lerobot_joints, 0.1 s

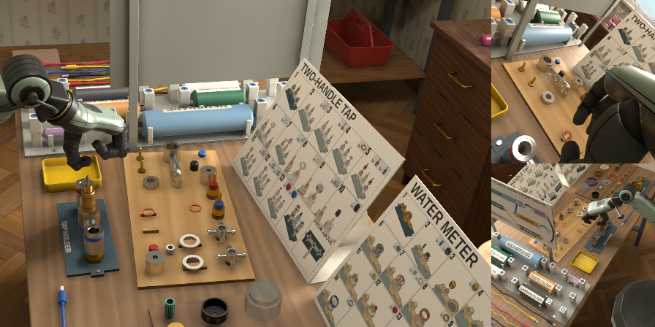R joints -18 -8 124 12 -78 -16, 470 190 142, 5 4 -100, 81 58 7, 14, tips 22 33 128, 23 80 131, 8 52 89, -13 49 79. Torso joints 757. Base. Camera 620 -978 929, 10 83 -55, 99 -6 9
{"j1.pos": -17.8, "j2.pos": -7.7, "j3.pos": 124.5, "j4.pos": 11.9, "j5.pos": -77.7, "j6.pos": -16.4, "grip.pos": 12, "thumb_x.pos": 22.3, "thumb_y.pos": 33.4, "thumb_z.pos": 128.3, "index_x.pos": 23.4, "index_y.pos": 79.6, "index_z.pos": 130.6, "middle_x.pos": 7.9, "middle_y.pos": 52.5, "middle_z.pos": 89.5, "ring_x.pos": -13.5, "ring_y.pos": 48.7, "ring_z.pos": 79.3, "t1.pos": 756.9, "forward.pos": 0.0, "left.pos": 0.0, "turn_left.pos": 0.0}

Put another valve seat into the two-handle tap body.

{"j1.pos": -10.7, "j2.pos": -2.3, "j3.pos": 121.2, "j4.pos": 21.4, "j5.pos": -84.0, "j6.pos": -29.4, "grip.pos": 12, "thumb_x.pos": 22.5, "thumb_y.pos": 34.0, "thumb_z.pos": 128.4, "index_x.pos": 23.4, "index_y.pos": 79.6, "index_z.pos": 130.6, "middle_x.pos": 8.0, "middle_y.pos": 52.3, "middle_z.pos": 89.6, "ring_x.pos": -13.5, "ring_y.pos": 48.8, "ring_z.pos": 78.8, "t1.pos": 756.9, "forward.pos": -0.2, "left.pos": 0.0, "turn_left.pos": 0.0}
